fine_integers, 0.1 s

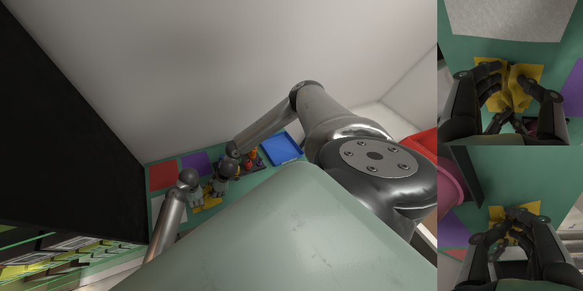R 345 -175 29, 7 27 -96, -96 27 0, 0, tips 0 -5 143, 23 2 145, 0 11 147, -23 3 145. L 369 -84 16, -3 1 -100, 95 -30 -3, 26, tips 0 21 142, 23 -23 145, 0 -23 145, -23 -23 145. Base. Camera 109 -48 807, 48 -31 -82, -55 -83 0
34525,-17465,2914,-17622,23131,2471,0,0,-524,14308,2303,233,14452,0,1149,14699,-2303,310,14464,36857,-8361,1618,-25126,-18457,262,2586,0,2083,14203,2303,-2258,14494,0,-2273,14495,-2303,-2289,14497,0,0,0

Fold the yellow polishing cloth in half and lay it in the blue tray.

34490,-17446,2938,-17620,23129,2468,0,0,48,14051,2303,216,14454,0,335,14404,-2303,352,14484,36651,-8304,1436,-25075,-18399,346,1167,0,1083,14003,2303,-1658,14494,0,-1673,14495,-2303,-1689,14497,-4,3,1
